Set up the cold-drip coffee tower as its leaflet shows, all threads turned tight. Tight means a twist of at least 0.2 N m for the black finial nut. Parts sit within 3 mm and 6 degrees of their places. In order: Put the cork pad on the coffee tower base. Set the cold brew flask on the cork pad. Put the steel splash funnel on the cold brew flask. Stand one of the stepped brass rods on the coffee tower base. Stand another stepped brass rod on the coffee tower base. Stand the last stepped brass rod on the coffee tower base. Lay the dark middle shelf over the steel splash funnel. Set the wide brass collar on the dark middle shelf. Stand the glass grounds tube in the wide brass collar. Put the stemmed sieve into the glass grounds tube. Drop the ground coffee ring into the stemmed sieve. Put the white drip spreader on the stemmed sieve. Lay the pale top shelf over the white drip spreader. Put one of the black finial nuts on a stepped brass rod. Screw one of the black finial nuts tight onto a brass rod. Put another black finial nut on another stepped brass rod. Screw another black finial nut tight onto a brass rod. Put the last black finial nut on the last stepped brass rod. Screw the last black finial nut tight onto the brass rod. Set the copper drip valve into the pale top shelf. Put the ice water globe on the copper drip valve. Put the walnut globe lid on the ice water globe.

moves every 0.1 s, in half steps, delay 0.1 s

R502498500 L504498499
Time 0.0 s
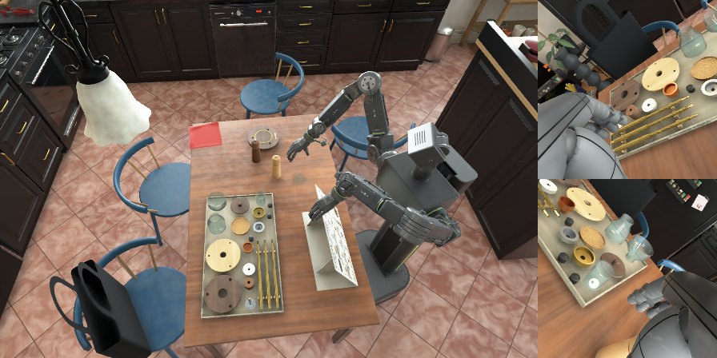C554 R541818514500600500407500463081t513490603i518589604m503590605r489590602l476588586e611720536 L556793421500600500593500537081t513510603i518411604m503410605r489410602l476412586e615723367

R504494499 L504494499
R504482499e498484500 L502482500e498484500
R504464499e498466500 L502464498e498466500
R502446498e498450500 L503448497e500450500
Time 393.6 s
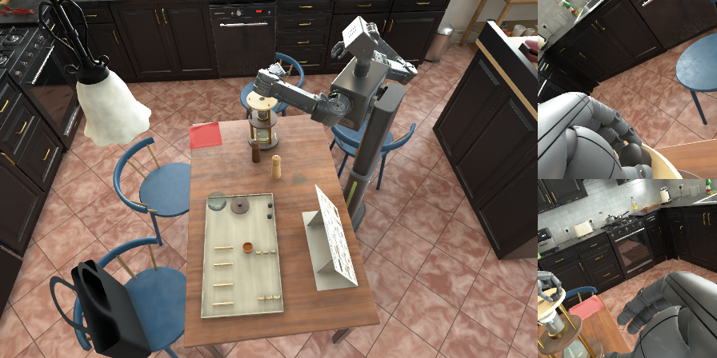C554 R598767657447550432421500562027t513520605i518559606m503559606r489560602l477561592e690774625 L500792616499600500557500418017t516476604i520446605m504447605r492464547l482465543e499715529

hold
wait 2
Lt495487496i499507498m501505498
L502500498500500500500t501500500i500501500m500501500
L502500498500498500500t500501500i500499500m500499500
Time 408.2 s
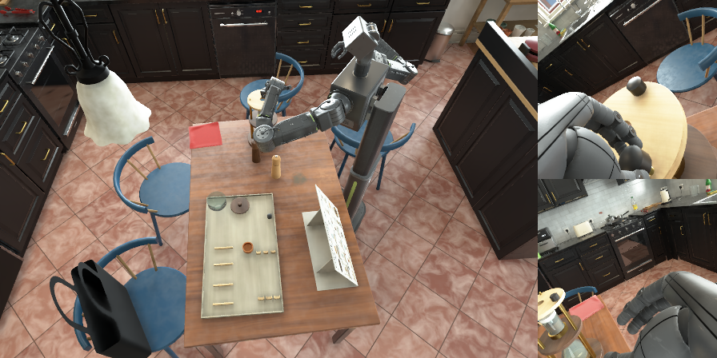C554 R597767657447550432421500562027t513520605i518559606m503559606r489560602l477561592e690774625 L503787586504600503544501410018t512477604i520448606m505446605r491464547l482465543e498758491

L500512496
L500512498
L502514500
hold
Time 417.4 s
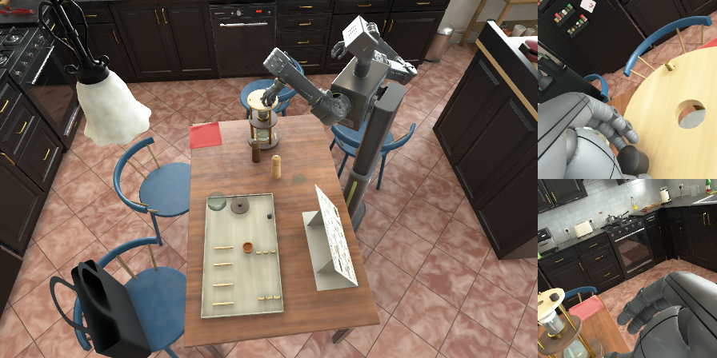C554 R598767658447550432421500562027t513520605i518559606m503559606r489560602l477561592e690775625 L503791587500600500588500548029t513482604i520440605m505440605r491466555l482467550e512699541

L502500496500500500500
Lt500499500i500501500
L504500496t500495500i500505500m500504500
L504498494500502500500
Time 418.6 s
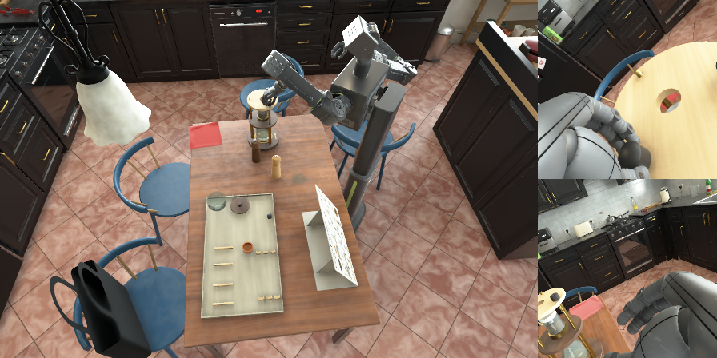C554 R598767657447550432421500562027t513520605i518559606m503559606r489560602l477561592e690775625 L503791586500600499600500493017t514475604i520444605m505445604r491466553l482467548e508697531

L500498496502632500500t501481493i499512497m499509497r500500498l500500498e441612332
L500498496502630500500t501483494i499510497m500506497r500500498l500500498e463612346
L498500496504626500500t500487496i499508498m500504499r500500498
L500500494504618500500t500491497i499506498m501503499r500499498l500500498
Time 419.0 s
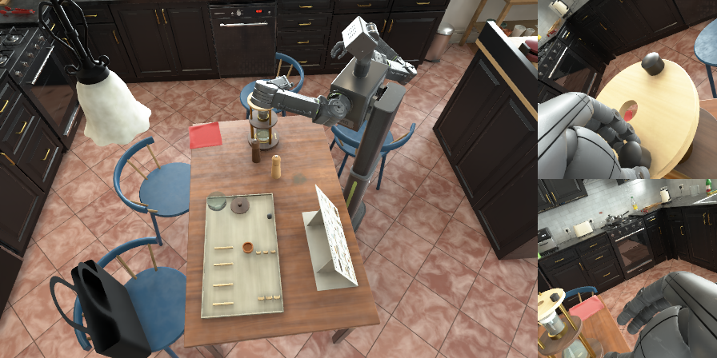C554 R597767657447550432421500562027t513520605i518559606m503559606r489560602l477561592e690775625 L504791586501600498565498424017t513475604i520445605m505446604r492466551l482467546e497713504

L500500496504610500500t500493498i499506499m500502500r500499498l500499499e508496468
L498498498504602500500l500499499e500514482
L496498500504596500500t500490498i499509498m500504499
L496498500504600498500t500486496i499510497m500506498r500499499l500499499
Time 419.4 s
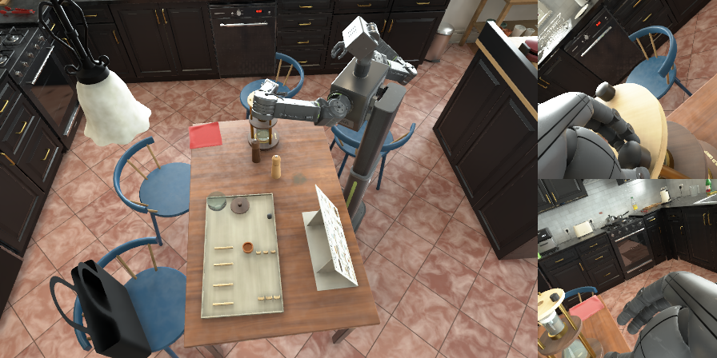C554 R598767657446550432421500562027t513520605i518559606m503559606r489560602l477561592e690775625 L504791586499600498503498400019t513476604i520444606m505445605r492465548l482466544e498717495

L498500498502614498500t500487496i499509497m500505498
L500500498502624496500i499508498e480570548
L502498498502630496500t500489497i499507498m500504499r500499499l500499500
L502498500502632496500i499508498e487538594
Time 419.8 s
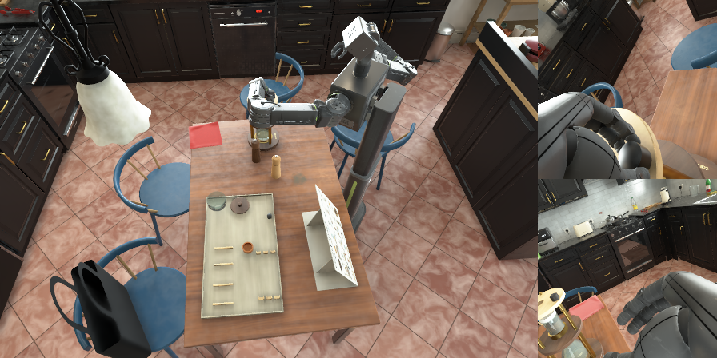C554 R597767657446550432421500562027t513520605i518559606m503559606r489560602l477561592e690775625 L503791586498600499442498419018t513476604i520445605m505446604r492465548l482466543e495728498

L504498500502632498500e495508606
L504498498500610498500e501486600
L502498498500566498500t500490498
Lm500503499
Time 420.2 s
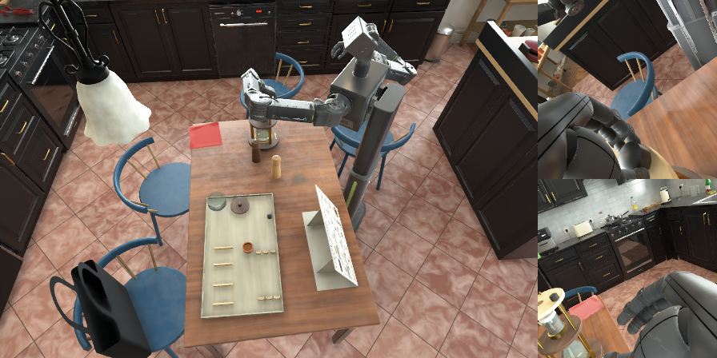C554 R597767657447550432421500562027t513520605i518559606m503559606r489560602l477561592e690775626 L503791586500600501402500481018t513476604i520445605m505446605r492464547l482465543e493732513

L500498496500508500500t500491498i499507498
Lt500492498i500505499m500502499
Lt500494498i500504499m500501499
Lr500501501l501501501
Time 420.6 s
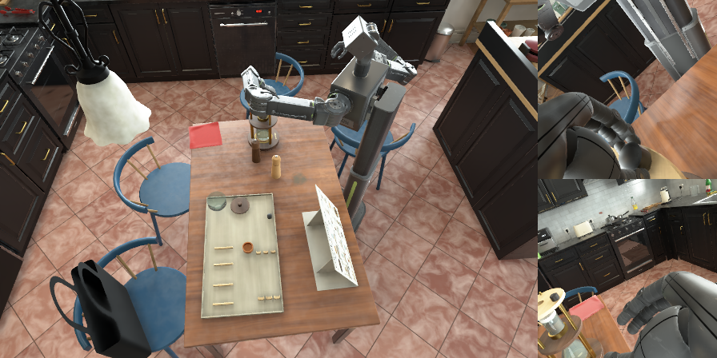C554 R597767657447550432421500562027t513520605i518559606m503559606r489560602l477561592e690775625 L503791586500600501400501493019t513476605i520445605m505446605r492464547l482465543e494731517

L502498496500492500500t500497500i499502500m500501500r500500501
L502498496500476500500t500500501i499500500m500501500r500500499l500499500
L502500496500448500500t500501500i500499500m500499500r500499499l500499500e500488460
L500500496500416502500t500501500i500499500m500499500
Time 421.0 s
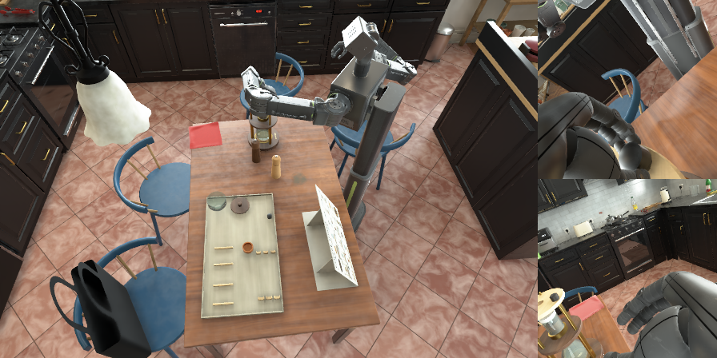C554 R597767657447550432421500562027t513520605i518559606m503559606r489560602l477561592e690775625 L503791586500600500401500488020t513477605i520444606m505445605r492464548l482465544e494731516

L500500496500390500500t501502500i500498500m500498500
L500498496502378500500t501503500i500497500m500497500e511468412
L502498496502374500500t500504500i500496500m500496500
L502498496502372500500e522434444
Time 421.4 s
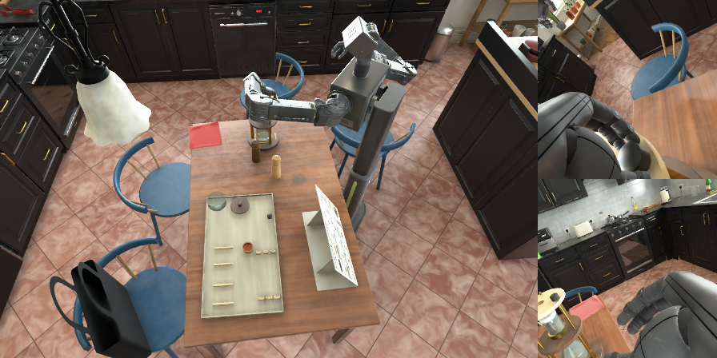C554 R597767657447550432421500562027t513520605i518559606m503559606r489560602l477561592e690775625 L503792586499600499423499436025t513479605i520442606m505442605r492464547l482464543e494727503

L504496498504382500500r500502502l500502502
L504496500504400500500r500501503l500501502e530400510
L506496498504416498500r500502505l501502504e524424518
L508498498502424498500r500501503l500500503e506482500
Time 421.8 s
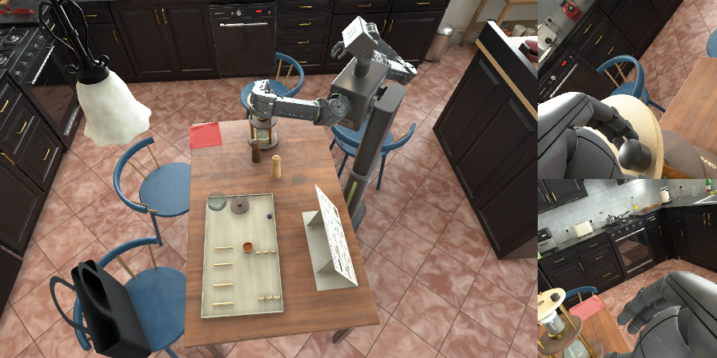C554 R597767657447550432421500562027t513520605i518559606m503559606r489560602l477561592e690775625 L503792586499600499484499401031t513482605i520439606m505439605r492465549l482466545e498713498

L506498498502410500500r500502503e484556480
L500498498502390502500r500501503l500500501
L492496498504376504500l500500501
L494494500504372504500r500499503l501501502
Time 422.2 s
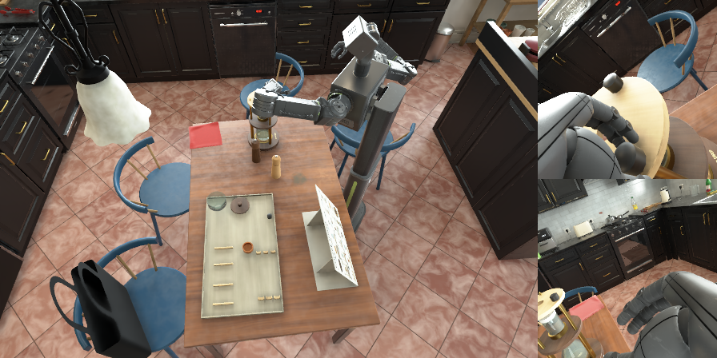C554 R597767657447550432421500562027t513520605i518559606m503559606r489560602l477561592e690775625 L504792585501600498536498407031t513483605i520439606m505439605r492467553l482466548e497716497

L500496502502372502500e497484606
L504498502500372502500e519438638
L502498500498372502500e545406656
L502498498498372502500e569400660
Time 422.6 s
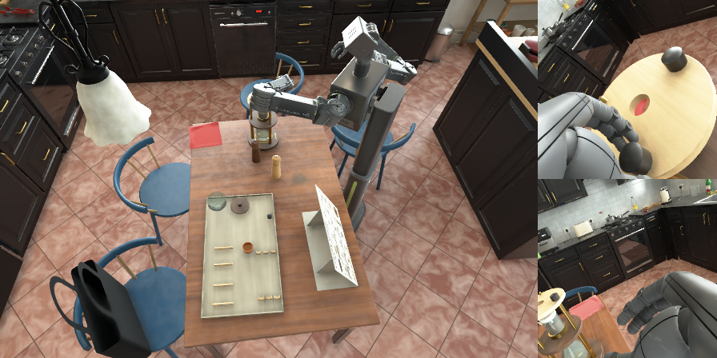C554 R597767657447550432421500562027t513520605i518559606m503559606r489560602l477561592e690775625 L503792586501600500590499457031t513483605i520439606m505439605r492466556l482467550e496715512

L500496496496370502500e581412649
L500496494496378502500e581436627
L500496496498412502500e559462586
hold
